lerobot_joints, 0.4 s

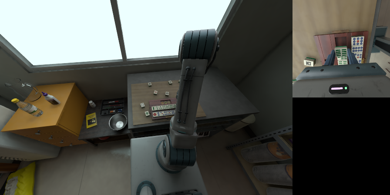R joints 9 32 -21 126 26 27 38, 417 -178 62, 0 1 -100, -100 -3 0, 39. Torso joints 530. Base. Camera -3 142 734, 61 -7 -79, -11 -99 0
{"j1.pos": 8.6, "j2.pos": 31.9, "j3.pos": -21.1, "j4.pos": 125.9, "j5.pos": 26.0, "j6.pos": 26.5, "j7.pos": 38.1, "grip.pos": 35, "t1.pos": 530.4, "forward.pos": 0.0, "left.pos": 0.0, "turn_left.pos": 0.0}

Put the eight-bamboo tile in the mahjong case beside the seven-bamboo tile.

{"j1.pos": 10.9, "j2.pos": 34.3, "j3.pos": -18.5, "j4.pos": 126.4, "j5.pos": 28.4, "j6.pos": 23.1, "j7.pos": 36.3, "grip.pos": 26, "t1.pos": 530.3, "forward.pos": 0.0, "left.pos": 0.0, "turn_left.pos": 0.0}
